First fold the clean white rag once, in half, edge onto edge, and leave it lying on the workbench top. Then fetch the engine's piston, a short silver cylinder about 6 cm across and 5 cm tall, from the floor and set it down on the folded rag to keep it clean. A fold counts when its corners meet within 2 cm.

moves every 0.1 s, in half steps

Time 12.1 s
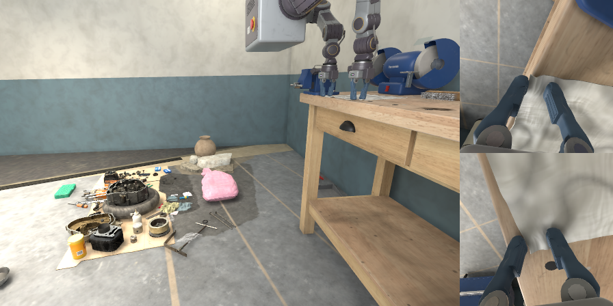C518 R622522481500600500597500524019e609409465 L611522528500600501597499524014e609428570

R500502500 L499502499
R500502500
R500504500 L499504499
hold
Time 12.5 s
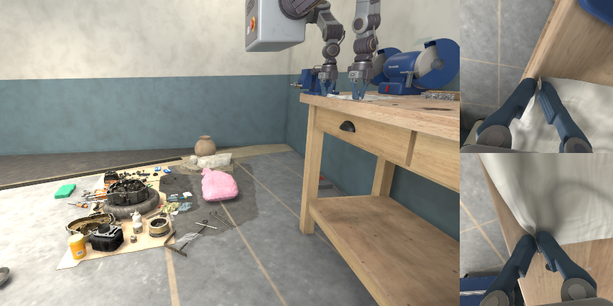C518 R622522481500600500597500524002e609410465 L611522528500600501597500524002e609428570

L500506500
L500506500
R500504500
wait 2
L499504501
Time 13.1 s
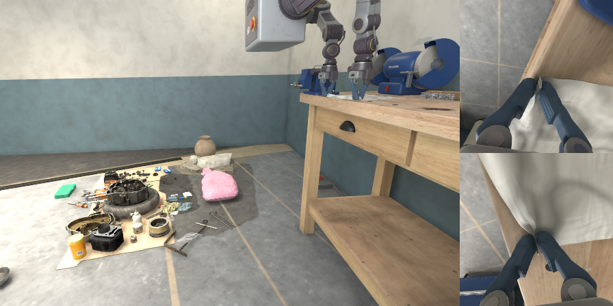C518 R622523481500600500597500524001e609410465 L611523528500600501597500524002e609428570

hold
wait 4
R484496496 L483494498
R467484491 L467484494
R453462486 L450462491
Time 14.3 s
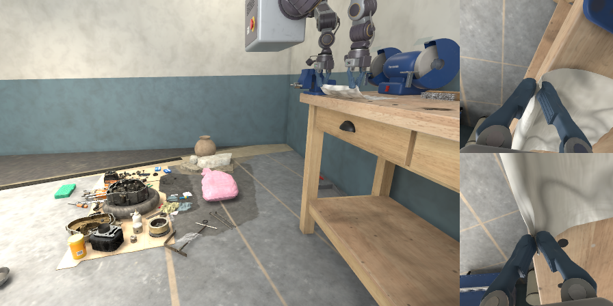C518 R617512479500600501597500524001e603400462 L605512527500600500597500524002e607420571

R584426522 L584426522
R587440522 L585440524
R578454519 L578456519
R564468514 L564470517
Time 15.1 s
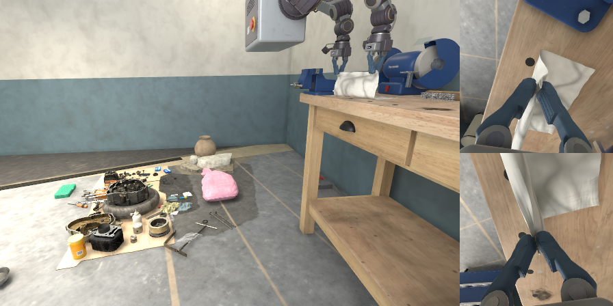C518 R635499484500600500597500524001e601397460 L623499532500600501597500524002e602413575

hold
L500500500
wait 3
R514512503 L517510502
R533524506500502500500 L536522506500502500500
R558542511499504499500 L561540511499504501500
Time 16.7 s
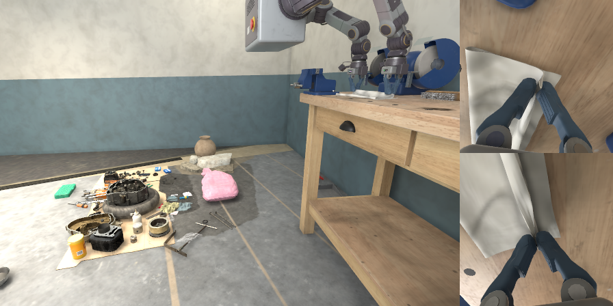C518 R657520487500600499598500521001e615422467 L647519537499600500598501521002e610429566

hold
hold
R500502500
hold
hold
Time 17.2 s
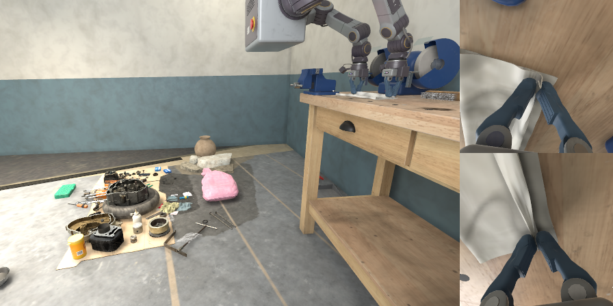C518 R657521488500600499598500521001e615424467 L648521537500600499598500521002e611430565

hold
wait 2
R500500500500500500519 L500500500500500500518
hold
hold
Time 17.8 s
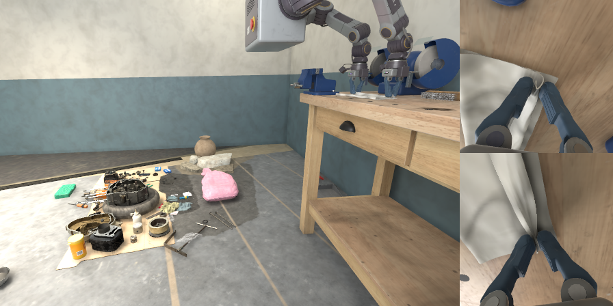C518 R657521488500600499598500521007e615424467 L648521537500600500598500521013e611430565

hold
hold
hold
R503500500 L503500500
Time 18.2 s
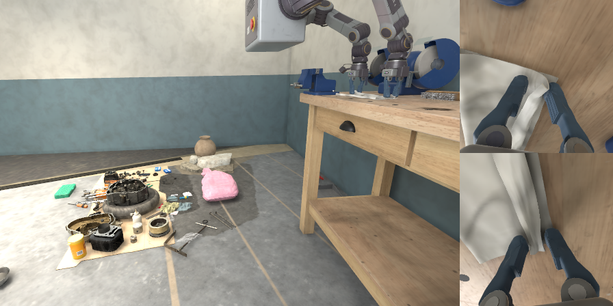C518 R657521488500600499598500521020e615424467 L648521537500600499598500521020e611430565

R511500503 L511500503
R520500505 L521500504
R527500506 L528498505
R531496508 L531494505
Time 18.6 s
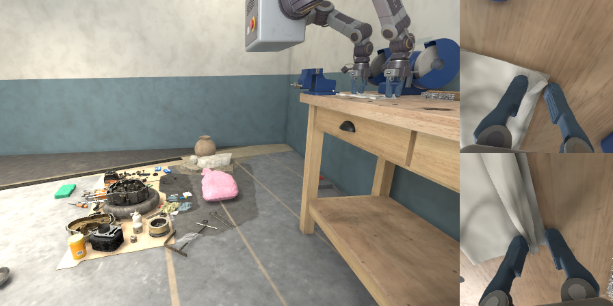C518 R660521488500600499598500521020e616425467 L651521537500600499598500521020e611431564

R530486506 L528486505
R523472505 L523474505500500500505
R509448503 L510456504
R490426499 L499438501500500500511
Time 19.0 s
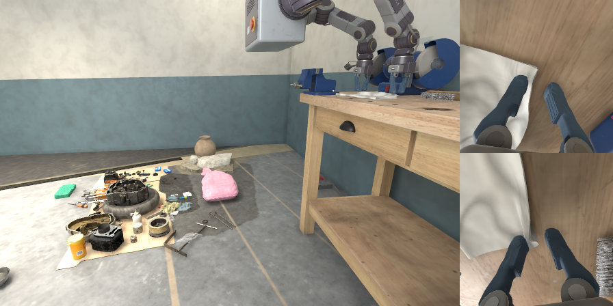C518 R663516489500600499598500521020e616426468 L654517538499600499598501521022e611430562

R467404494 L489420497
R446394490 L479406496500500500512
R419402486e447386471 L467400496
R394420484 L455402498500500500512e468434536
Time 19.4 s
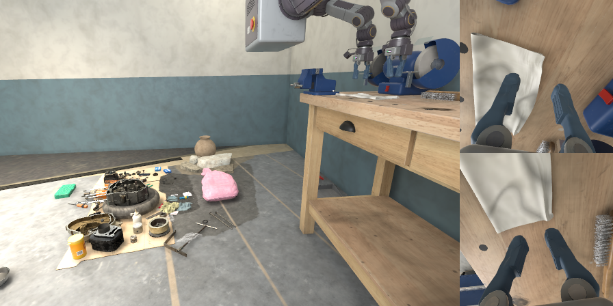C518 R655501487501600500598499521020e610410465 L651503538500600499598500521039e608421565

R374448482500500503500 L438410501500504500500
R364470480 L424422505501506501515
R357486479 L411438506501510501500
R355492481 L401454508501510501513
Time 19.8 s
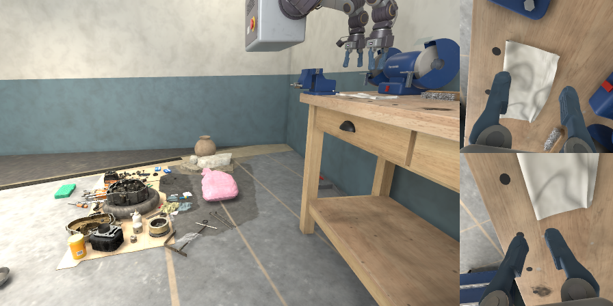C518 R635496485501600500598499521020e600396461 L639491538501600500598500517058e602411573

R354496479 L393466508501512501500
R357496479 L391474510501512501509
R369498480 L401480508501510501500
R389498483 L415486508500508503504
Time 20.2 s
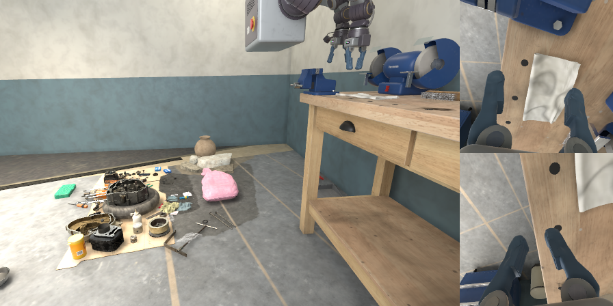C518 R614495482501600500598499521020e591389458 L623486539501600500599499512071e595406581

R413498486 L434490506500506503500
R438500490 L451492505
R462500494
R480500498 L484498502500502500500
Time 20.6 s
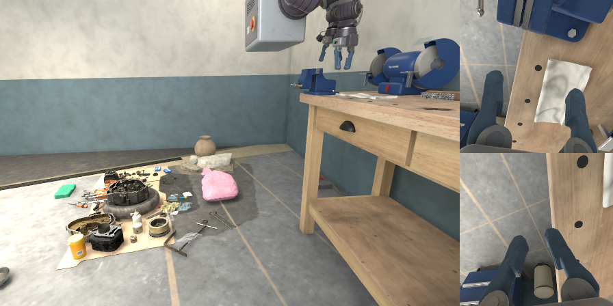C518 R604495481500600500598500521020e586386457 L616485540500600500600500509072e591404585

hold
hold
L500500500
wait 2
B497501500
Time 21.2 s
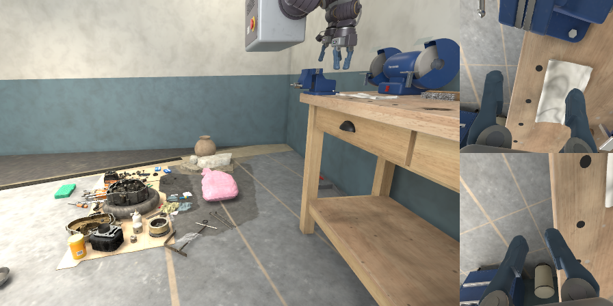C518 R603495481500600500598500521020e586386457 L616485540501600500600499509072e591404585

B491502500
B485504500
B479505500
B473506500
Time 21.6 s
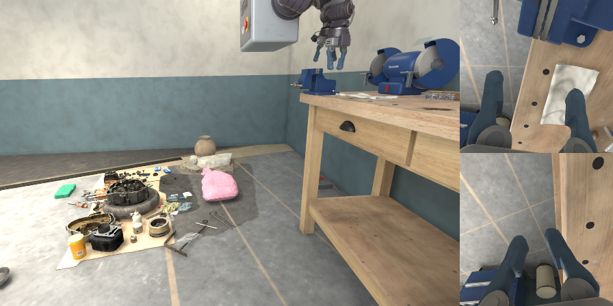C518 R597495482500600500598500521020e580386458 L609485541501600500600499509072e585404586

B467507500
B462508500
B457509500
B452511500
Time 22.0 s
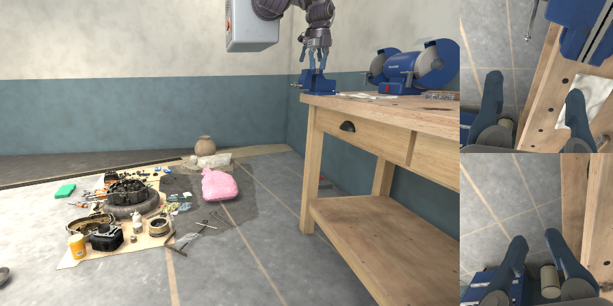C518 R580495484500600500598500521020e565386460 L592485543500600500600499509072e570404588

B447512500
B443513500
B440513500
B436514500
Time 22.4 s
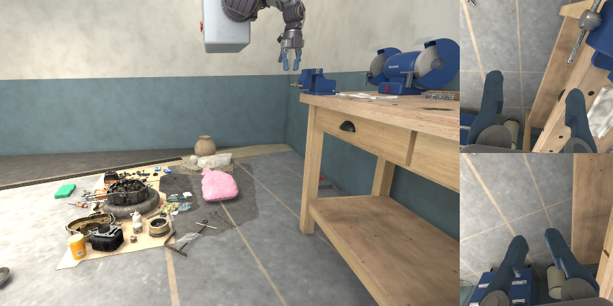C518 R556495487500600500598500521020e541386463 L568485547500600500600500509072e546404591

B433515500
B430515500
B428515500
B426516501
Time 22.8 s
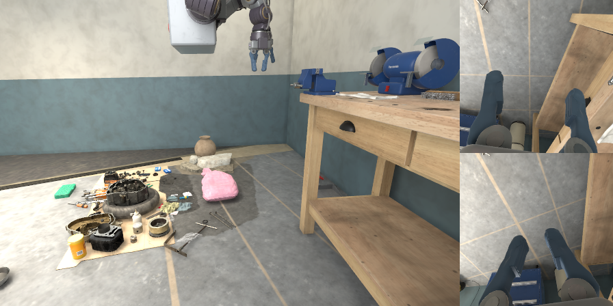C518 R526495491500600500598500521020e512386467 L538485550500600500600500509072e517404595

B425517501
B425517500
B425517500
B425516500
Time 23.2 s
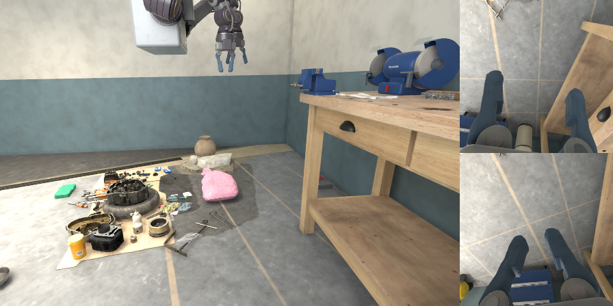C518 R494495495500600500598500521020e481386471 L506485555500600500600500509072e485404599

B425516500
B426516500
B428516500
B430515500
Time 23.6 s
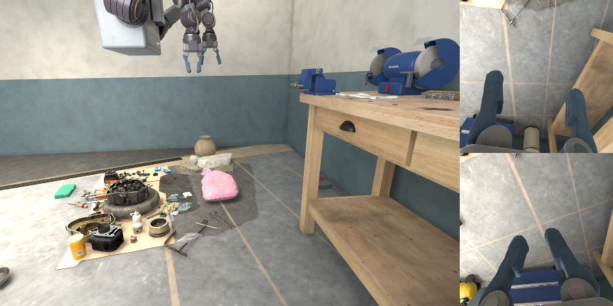C518 R463495499500600500598500521020e449386475 L475485559500600500600500509072e454404603

B433515500
B436514500
B440513500
B444512500
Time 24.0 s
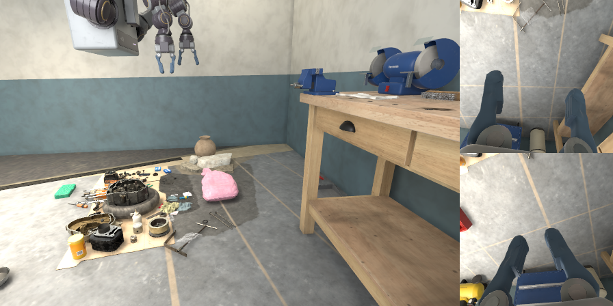C518 R439495502500600500598500521020e422386479 L451485562500600500600500509072e427404607

R501500499 B448512500
B453511500
B458509500
B463508500
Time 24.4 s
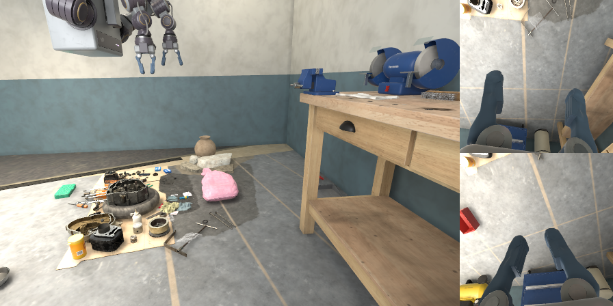C518 R417495505500600500598500521020e402386482 L429485565500600500600500509072e406404609

B468507500
B473506500
B479504500
B486503500
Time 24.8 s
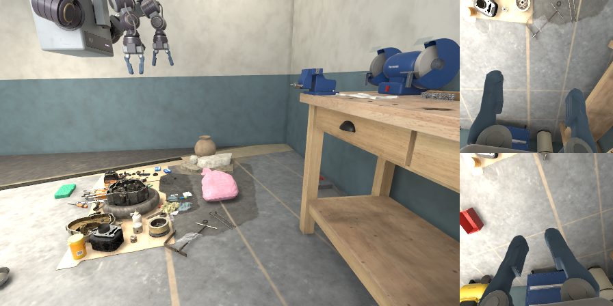C518 R406495506500600500598500521020e390386483 L418485566500600500600500509072e395404611

B492502500
hold
hold
hold
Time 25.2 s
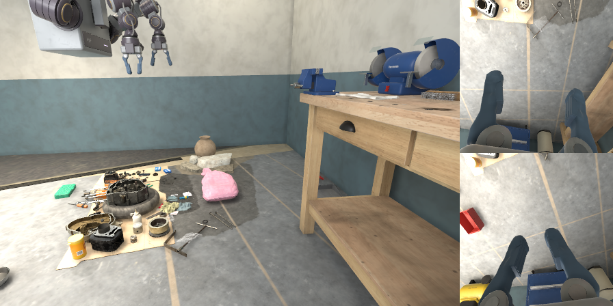C518 R405495507500600500598500521020e388386483 L417485566501600500600499509072e393404611

hold
R500506500 L500506500
R500512500e500512500 L500512500e500512500
R500522500e500522500 L500522500e500522500
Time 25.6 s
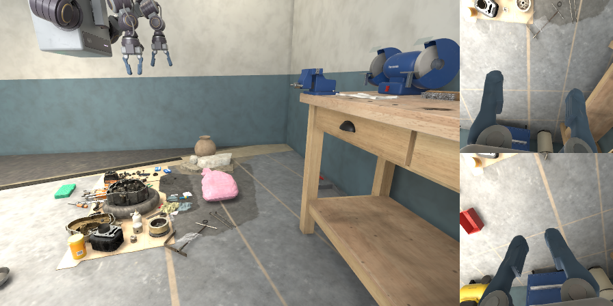C518 R405496507500600500598500521020e388386484 L417486566500600500600500509072e393404611

R500530500e497532497 L500530500e499532501
R500538500e497540497 L500538500e499540501
R500548500e499548499 L500548500e499548501
R500556500e501556501 L500556500e500556500
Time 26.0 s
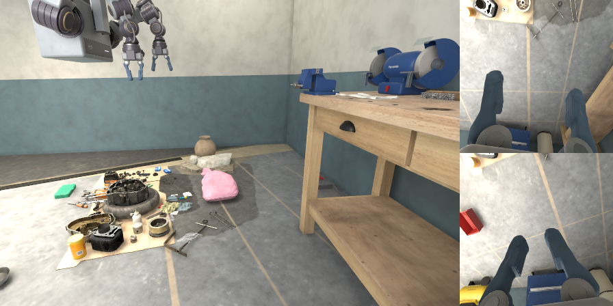C518 R405501507500600500598500521020e388392483 L417491566500600500600500509072e393410611

R500564500e506562506 L500564500e503560500
R500570500e509564508 L500570500e506562500
R500566500e506562506 L500566500e503560500
R500564500e504560504 L500564500e503560500
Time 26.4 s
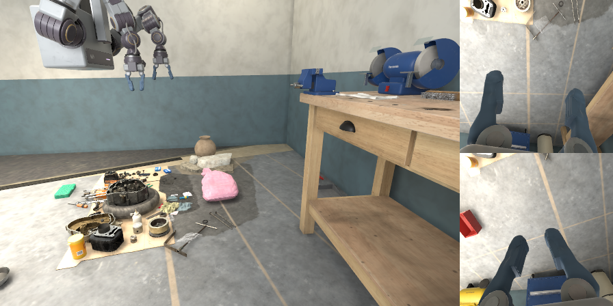C518 R405513507500600500598500521020e389401484 L417503566500600500600500509072e393420611

R500558500e501558501 L500558500e500558500
R500556500e499556499 L500556500e500556500
R500554500e499556499 L500556500e499556501
R500556500e500556500 L500556500e500558500
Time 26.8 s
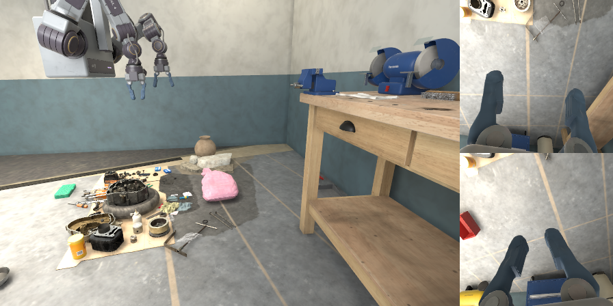C518 R405520507500600500598500521020e389410484 L417510566500600500600500509072e393429611

R500556500e500556500 L500556500e500556500
R500556500e499556499 L500554500e500556500
R500558500e500558500 L500556500e500558500
R500556500e499558499 L500556500e500558500
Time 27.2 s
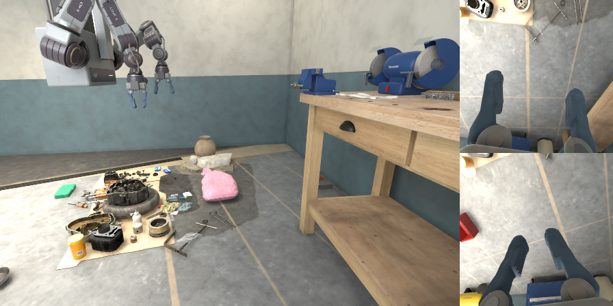C518 R405529507500600500598500521020e389419484 L417519566500600500600500509072e393437611

R500556500e499556499 L500556500e500558500
R500558500e500558500 L500560500e500558500
R500558500e500558500 L500560500e500558500
R500558500e500558500 L500558500e500558500
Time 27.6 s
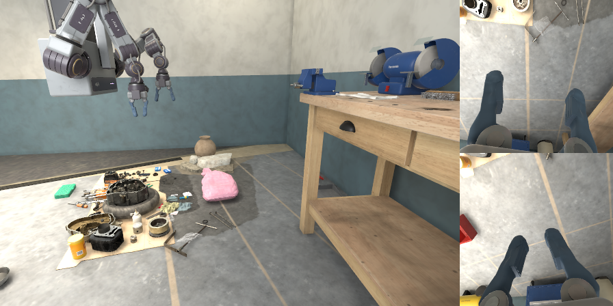C518 R405538507500600500598500521020e389428484 L417528566500600500600500509072e393446611

R500556500e499556499 L500556500e500556500
R500556500e499556499 L500554500e500556500
R500558500e501558501 L500558500e500558500
R500558500e500558500 L500558500e500558500
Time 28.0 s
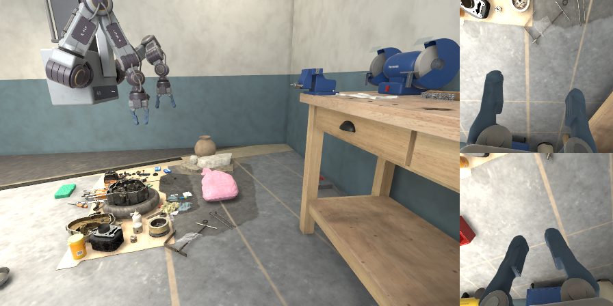C518 R405547507500600500598500521020e389437484 L417537566500600500600500509072e393455611

R500558500e499558499 L500558500e500558500
R500558500e499558499 L500560500e500558500
R500556500e499558499 L500558500e500558500
R500558500e500558500 L500558500e500558500
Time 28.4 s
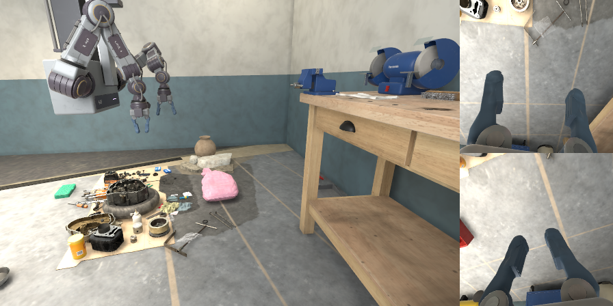C518 R405557507500600500598500521020e389446484 L417547566500600500600500509072e393464611

R500560500e501558501 L500558500e500558500
R500558500e500558500 L500556500e500558500
R500556500e499556499 L500556500e500558500
R500554500e499556499 L500556500e500556500
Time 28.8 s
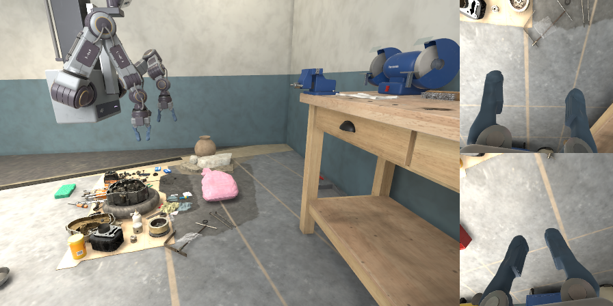C518 R405565507500600500598500521020e389455484 L417555566500600500600500509072e393473611

R500554500e499556499 L500556500e500556500
R500556500e500556500 L500556500e500556500
R500558500e500558500 L500556500e500556500
R500558500e500558500 L500558500e500558500
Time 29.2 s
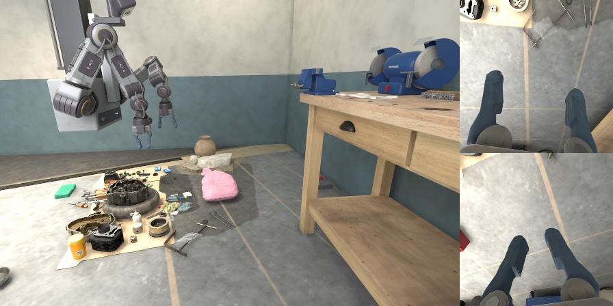C518 R405575507500600500598500521020e389463484 L417565566500600500600500509072e393482611

R500558500e500558500 L500558500e500558500
R500558500e500558500 L500558500e500558500
R500556500e499556499 L500556500e500556500
R500552500e496554499 L500552500e497554500
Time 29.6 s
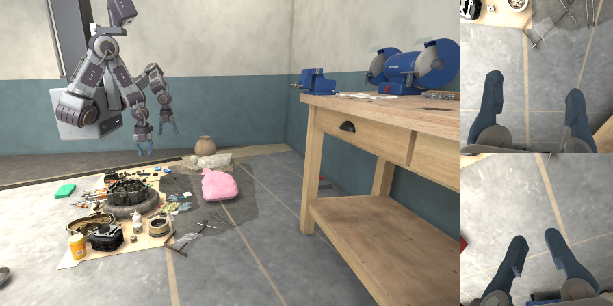C518 R405584507500600500598500521020e389472484 L417574566500600500600500509072e393491611

R500546500e491550495 L500546500e494552500
R500538500e490544493 L500538500e494544500
R500530500e494534494 L500528500e496534502
R500520500e497522497 L500518500e497522500
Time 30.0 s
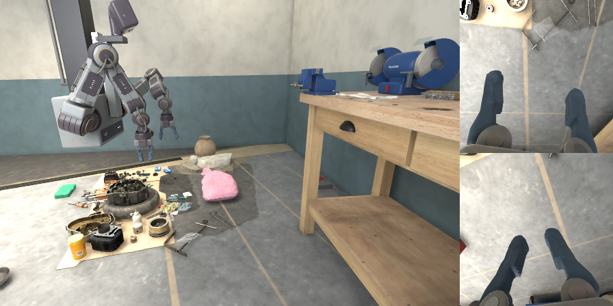C518 R405589507500600500598500521020e388479483 L417579566501600500600499509072e393498611

hold
L500506500
hold
hold
L494528503
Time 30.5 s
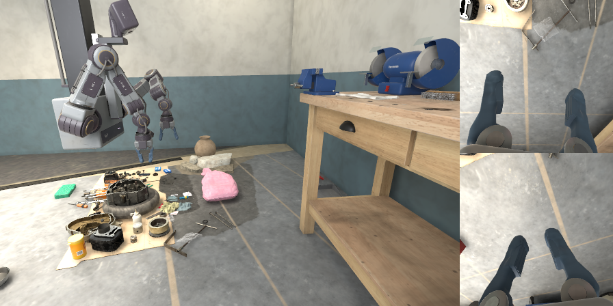C518 R405590507500600500598500521020e388481483 L417580566501600500600499509072e393499611

L489558506
L479602510
L471634513
L458654518
